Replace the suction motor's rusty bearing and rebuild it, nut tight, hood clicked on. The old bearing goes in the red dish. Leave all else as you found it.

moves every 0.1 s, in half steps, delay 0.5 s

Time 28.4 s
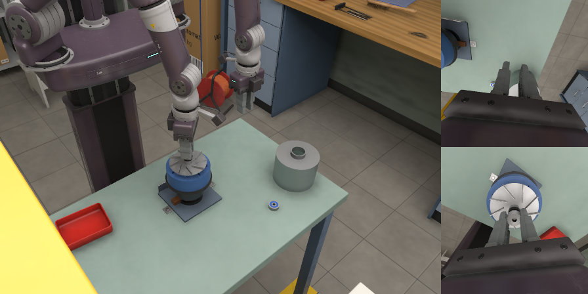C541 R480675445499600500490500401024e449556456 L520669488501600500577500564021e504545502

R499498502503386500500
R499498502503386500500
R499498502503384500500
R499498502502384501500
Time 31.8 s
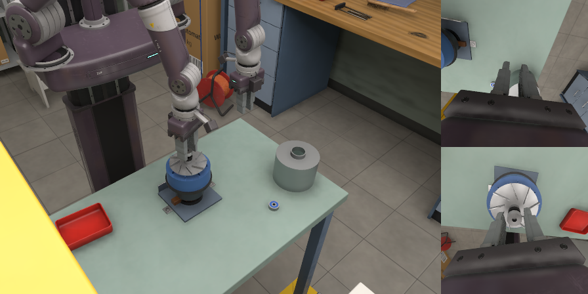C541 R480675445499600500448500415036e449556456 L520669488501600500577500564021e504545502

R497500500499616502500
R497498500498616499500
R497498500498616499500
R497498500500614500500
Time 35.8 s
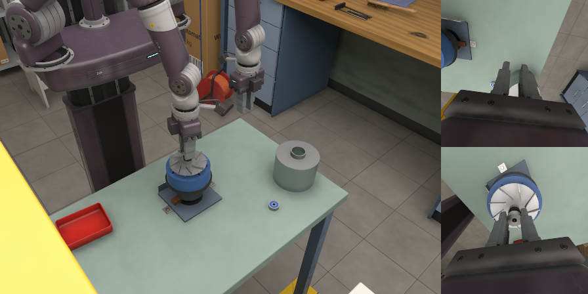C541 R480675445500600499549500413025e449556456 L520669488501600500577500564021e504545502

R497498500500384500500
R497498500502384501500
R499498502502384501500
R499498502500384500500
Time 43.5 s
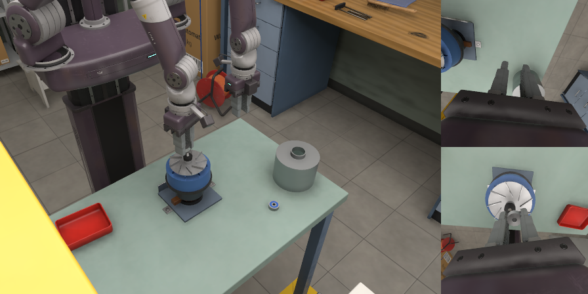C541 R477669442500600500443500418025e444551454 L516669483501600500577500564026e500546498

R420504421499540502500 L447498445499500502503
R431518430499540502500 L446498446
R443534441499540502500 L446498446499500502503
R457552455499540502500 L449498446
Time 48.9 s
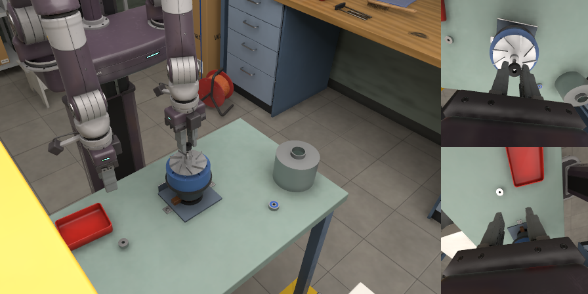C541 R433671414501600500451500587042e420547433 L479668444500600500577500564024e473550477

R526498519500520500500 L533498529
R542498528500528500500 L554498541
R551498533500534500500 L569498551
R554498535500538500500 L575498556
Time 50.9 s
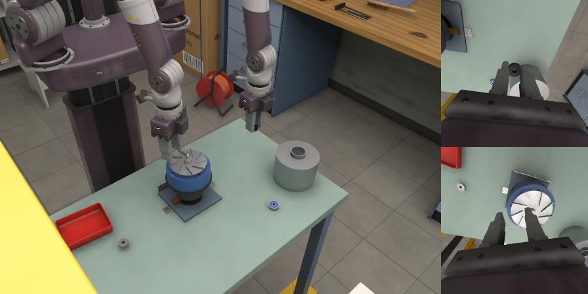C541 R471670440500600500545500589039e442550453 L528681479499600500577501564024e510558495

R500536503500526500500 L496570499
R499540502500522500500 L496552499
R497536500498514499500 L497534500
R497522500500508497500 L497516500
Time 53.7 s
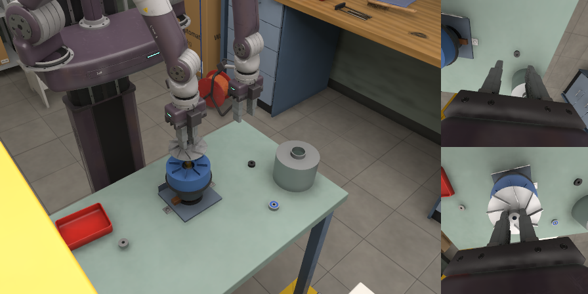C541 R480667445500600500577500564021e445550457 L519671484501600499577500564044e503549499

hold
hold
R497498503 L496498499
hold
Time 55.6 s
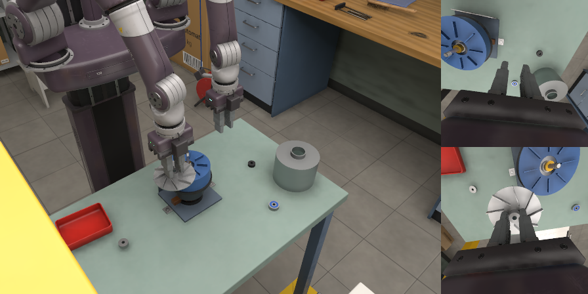C541 R473667416501600501577499564021e439553440 L503669464501600501577499564026e489548487

R498614499 L473520461
R500614503 L484536481
R500608503 L494552495497500500500
R500596503 L498558499
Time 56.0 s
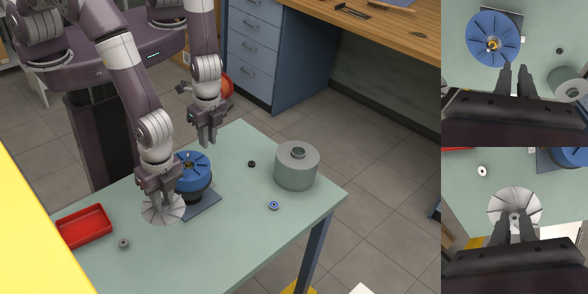C541 R468676397500600501577499564021e437564427 L491669447501600501577499564017e480551479

R500570503 L500552503
R500544503 L500536503
R500520503 L499518504
L499506504
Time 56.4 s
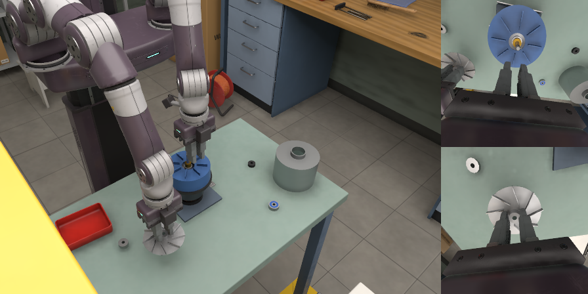C541 R467700394500600500577500564021e440584422 L485673437500600501577499564017e476557473

hold
R500498503500500500510 L500498500500500500483
R500498503500500500508
L500498503
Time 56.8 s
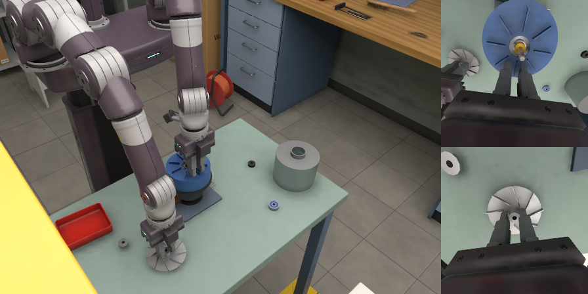C541 R467716394500600500577500564021e441599422 L485684436500600500577500564017e477566470

hold
R499494502 L500494503
R499468502 L499480502
R499436502 L499464502
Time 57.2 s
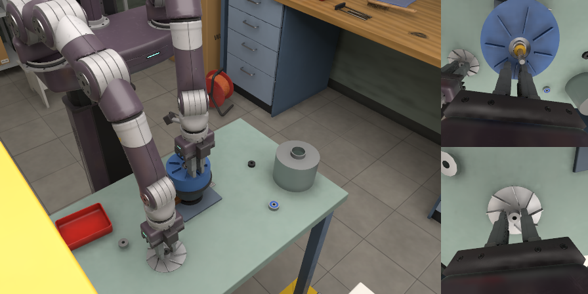C541 R467716394500600500577500564031e441600422 L485685436500600500577500564012e477567469

R497408503 L497450503
R494396508 L499442504
R483392514 L500440503
R470396519502500501503 L500440500
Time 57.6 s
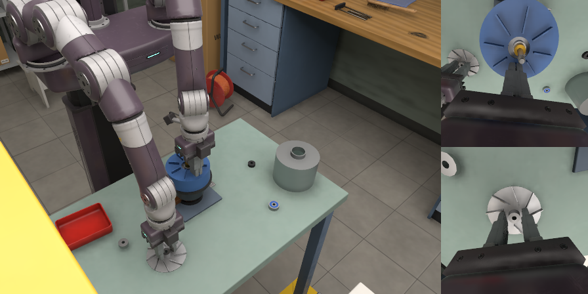C541 R467716394500600500577500564029e441600422 L485685436500600500577500564001e477566469

R453408531 L499442502
R437420541 L499444502
R423436550 L499452502
R415450554502500501505 L499464502
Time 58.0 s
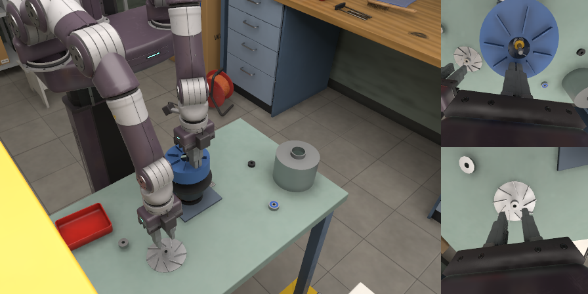C541 R467700395501600499577500564029e440584423 L485676437500600500577500564001e476559472

R411462558 L500480503
R412468557
R426474547
R445480537
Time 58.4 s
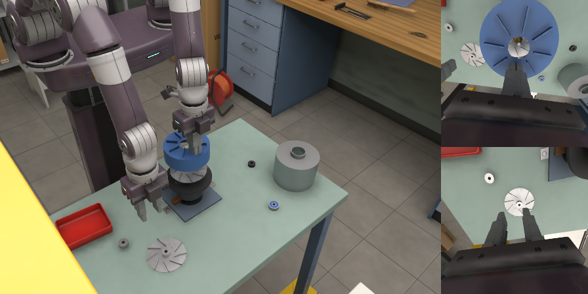C541 R458681400501600499577500564032e433563427 L485664437500600500577500564001e475550477

R468488522
hold
hold
hold
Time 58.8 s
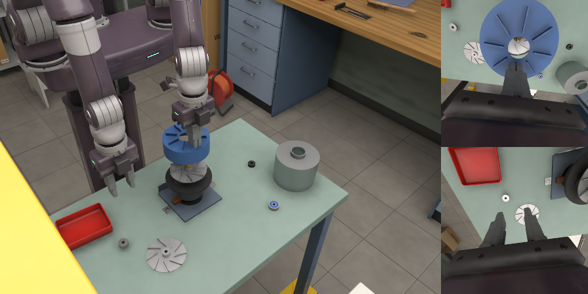C541 R440672411501600499577499564037e423550432 L485659437500600500577500564001e475548479

hold
hold
R502498504 L500498503
L502498504
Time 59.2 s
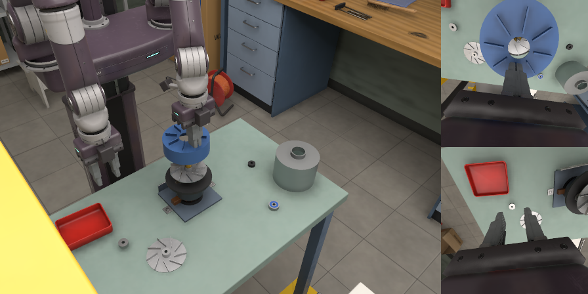C541 R432669415501600500577500564037e419546434 L485659437500600500577500564001e475548479

hold
hold
hold
R515498513 L516498527
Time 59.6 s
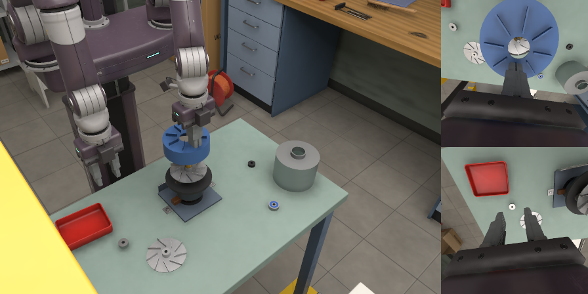C541 R433670415500600500577500564037e419546434 L485659437500600500577500564001e475548479

R533498526 L537498552
R551498536 L554498575
R561498542 L562498584
R566498543 L564498589
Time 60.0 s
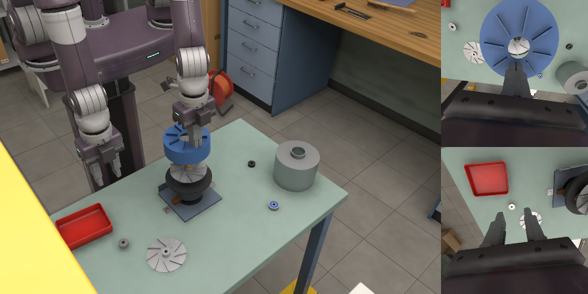C541 R433670415500600500577500564037e419546434 L485659437500600500577500564001e475548479

R566498543 L564498589
R566498543 L562496587
R566498543 L562498587
R567498544 L564498589
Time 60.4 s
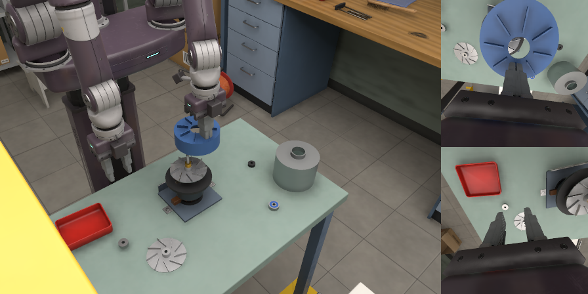C541 R441670420500600500577500564037e424546437 L494659448500600500577500564001e479545483

R567500544 L565498587
R566498543 L564498589
R564498542 L562502587
R561498539 L559516582
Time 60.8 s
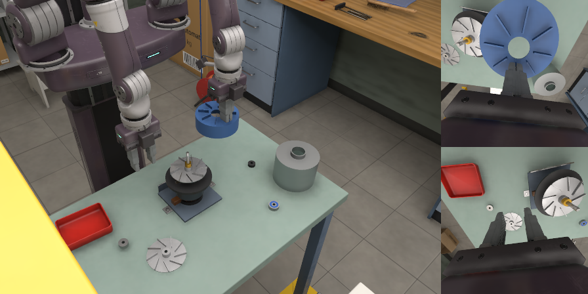C541 R455670429500600500577500564037e432547444 L507659466500600499577500564001e488541493

R554502535 L554534575
R539510525 L542560559
R524518515 L529584540
R508532506 L513598519
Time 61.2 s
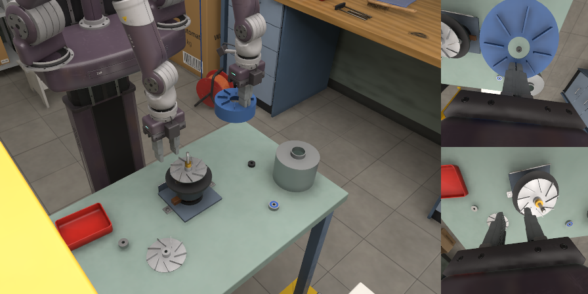C541 R469670438500600500577500564037e440549451 L521659484500600499577501564001e497540503

R500546503 L502602507
R497550500 L496604502
R497546500 L497604500
R497536500 L496596502
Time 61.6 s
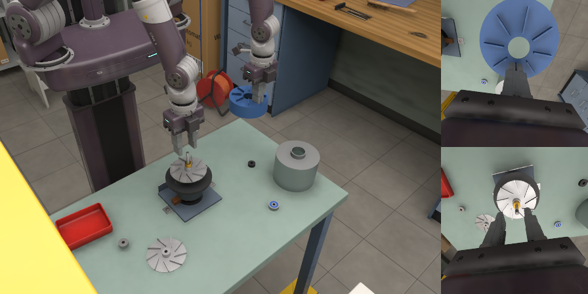C541 R479671445500600500577500564037e446553456 L531669498500600500577500564001e508545510

R496526502 L497584500
R497514500e505510497 L497560500e504564498
Re505504497 L497536500e497542503
L497514500e500520503
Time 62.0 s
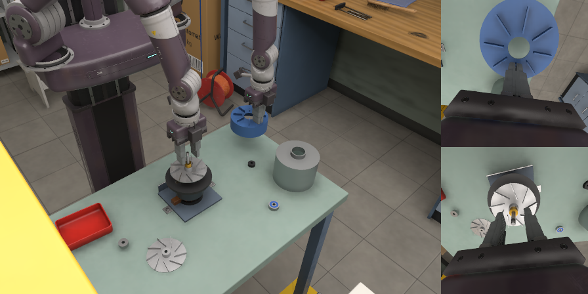C541 R480681445500600500577500564037e450560456 L533691499500600500577500564001e518563507

Le503506500
L497500500
R497498500500500500463 L498500499500500500515
hold
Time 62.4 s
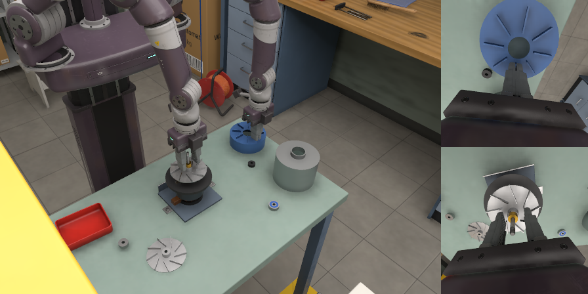C541 R480686445500600500577499564037e452565455 L533707500500600500577500564001e522580505

hold
hold
R500496500 L499494502
R500484500 L499468502
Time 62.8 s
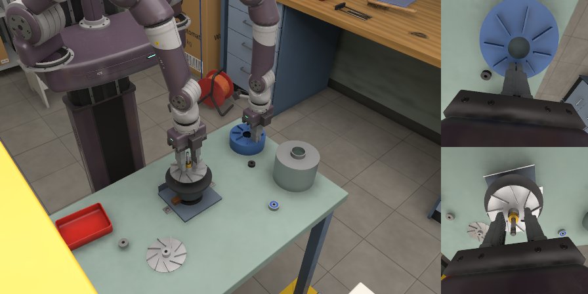C541 R480686445501600500577499564037e452565455 L533708500500600500577500564001e522582505

R502468501 L497436500e482442509
R502456501498500499500 L491412495
R502448501 L485400490
R502446501 L476398479
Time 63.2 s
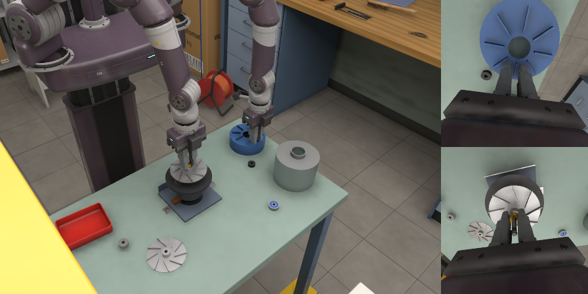C541 R480686445500600500577500564017e452565455 L533708499500600500577500564016e522582505

R500448500 L465402470
R500458500 L451414458
R500468500 L444426452
R497484500 L445444453
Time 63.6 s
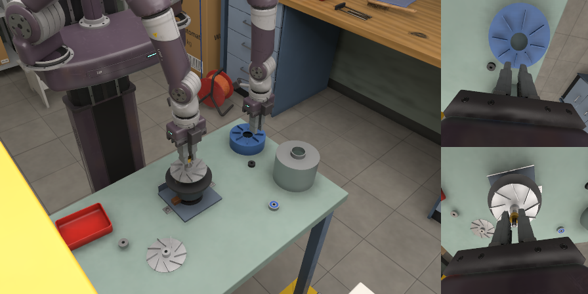C541 R480679445500600500577500564017e451560455 L532695499501600500577500564016e519572506

L456464462
L471482478
R499498502
hold
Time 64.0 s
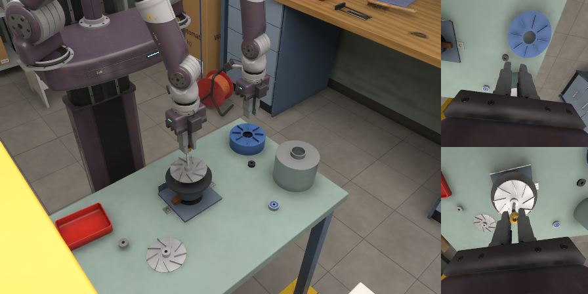C541 R480670445500600500577500564017e447553457 L524676492501600500577499564016e508554505

hold
hold
hold
R496498499 L497498497
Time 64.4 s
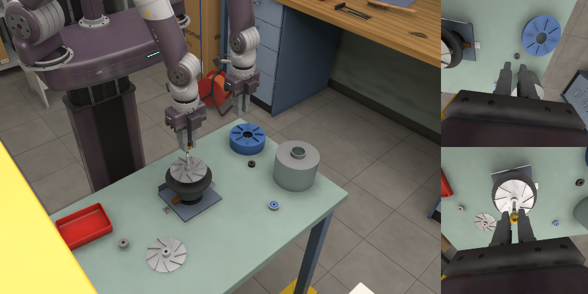C541 R480669445500600500577500564017e446551457 L517669485501600500577499564016e499547502

L495498496
R496498499
hold
hold
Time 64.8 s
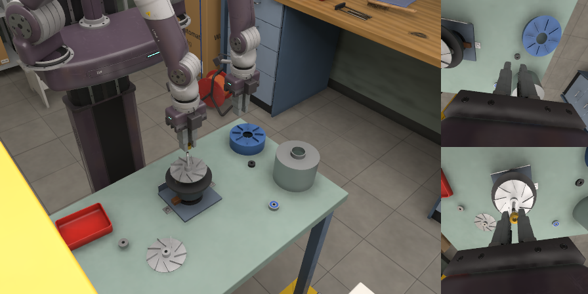C541 R480669445500600500577500564017e446551457 L517669486500600500577500564016e499547502

hold
R469498490 L480498480500500500503
R440498478 L461498459500500500507
R415498467 L443496441
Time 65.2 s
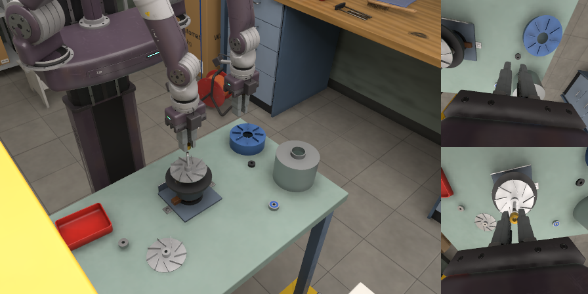C541 R480669445500600500577500564017e446551457 L516669485500600500577500564016e499547501

R402500461 L434496433500500500504
R396500461 L430498428
R398504463 L430500428497500500504
R404518465 L430498428
R412538467 L432498429499500502504
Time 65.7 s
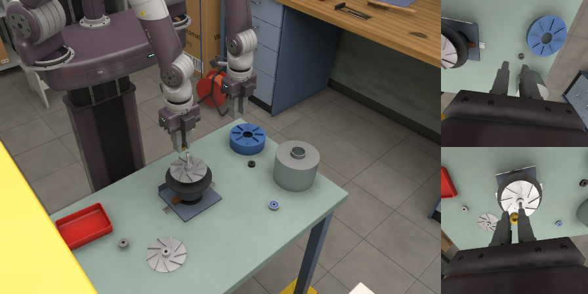C541 R474669443501600500577500564017e444550455 L513669481500600500577500564023e496547499

R434566475e488554450 L432498429e475508476
R458588485 L433500427499498502503
R480600493 L443502438
R494602498 L455508454
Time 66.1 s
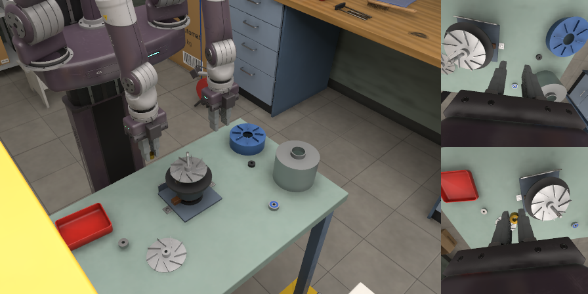C541 R454669434501600500577499564017e434546447 L499669466501600500577499564031e486548490

R500606503 L472528474
R500604503 L488546490
R500596503 L496560499
R500584503 L499562502
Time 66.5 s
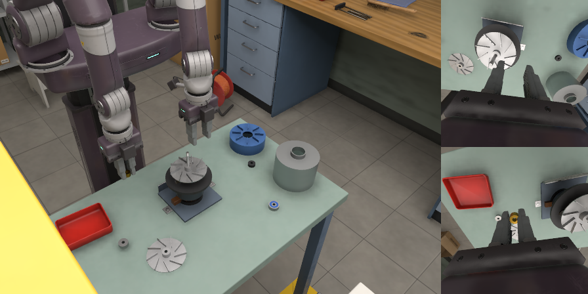C541 R440682429500600500577500564017e431556437 L485669451500600500577499564038e477550482

R500560503 L499552502
R500538503 L499536504
R500516503 L499518504
hold
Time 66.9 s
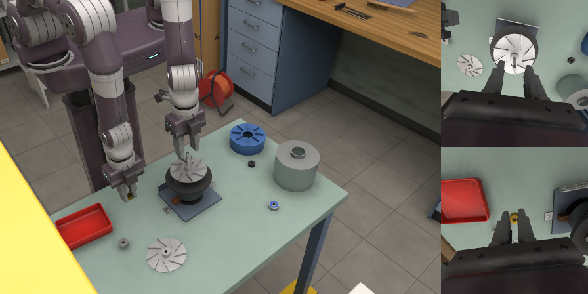C541 R439704428500600500577500564017e437577431 L479675444500600500577500564038e473556477

hold
R499500502500498500519 L500498500500500500462
hold
hold
